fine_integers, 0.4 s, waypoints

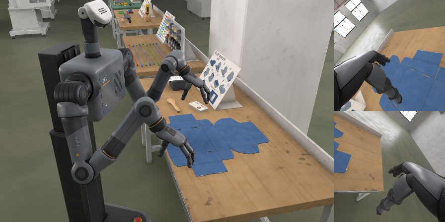R 474 -218 231, 0 0 -100, 100 0 0, 96, tips 17 -13 122, 29 106 123, 6 107 125, -18 107 121. L 449 232 256, 0 0 -100, -100 0 0, 96, tips 17 13 122, 29 -106 123, 6 -107 125, -18 -107 121. Base. Camera 716 -1109 907, -26 85 -46, 96 29 -1
47428,-21790,23070,-22205,-22216,25,9600,1683,-1271,12193,2906,10597,12349,560,10700,12461,-1797,10680,12108,44850,23178,25623,22206,-22213,-7,9600,1684,1266,12195,2906,-10601,12348,560,-10693,12458,-1799,-10701,12100,0,0,0

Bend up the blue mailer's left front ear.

47385,-21795,23094,-22211,-22221,16,9600,1682,-1267,12195,2906,10593,12351,560,10697,12462,-1797,10676,12109,44776,23209,25696,22212,-22215,1,9600,1684,1266,12195,2906,-10601,12348,560,-10693,12458,-1799,-10701,12100,-5,0,2431
